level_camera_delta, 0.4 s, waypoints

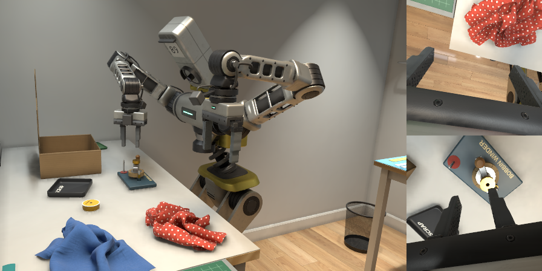R -250 334 1247, 0 100 0, 99 0 -10, 40. L 51 228 823, 0 100 0, -50 0 87, 110. Base. Camera 477, 1 23 97, 100 -5 0

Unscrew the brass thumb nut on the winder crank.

R521514494500564500496 L500500500 B500500500
